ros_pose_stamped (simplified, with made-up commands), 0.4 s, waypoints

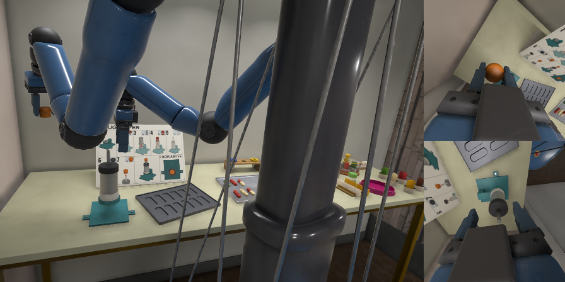R 498 127 1041, 4 3 -100, -98 17 -3, 78. L 634 330 1132, 34 6 -94, 20 -98 1, 37. Base. Camera -337 355 1298, 79 -56 -26, -56 -83 9
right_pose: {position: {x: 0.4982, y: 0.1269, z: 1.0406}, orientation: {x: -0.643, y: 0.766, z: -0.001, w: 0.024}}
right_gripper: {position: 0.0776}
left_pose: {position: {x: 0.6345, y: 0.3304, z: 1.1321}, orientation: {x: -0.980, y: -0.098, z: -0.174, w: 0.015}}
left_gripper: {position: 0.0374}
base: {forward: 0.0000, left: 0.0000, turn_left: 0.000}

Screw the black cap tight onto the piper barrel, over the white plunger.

right_pose: {position: {x: 0.4906, y: 0.0517, z: 1.0003}, orientation: {x: -0.880, y: 0.474, z: -0.011, w: 0.015}}
left_pose: {position: {x: 0.6345, y: 0.3302, z: 1.1323}, orientation: {x: -0.980, y: -0.098, z: -0.174, w: 0.015}}
left_gripper: {position: 0.0005}
base: {forward: 0.0000, left: -0.0001, turn_left: 0.000}
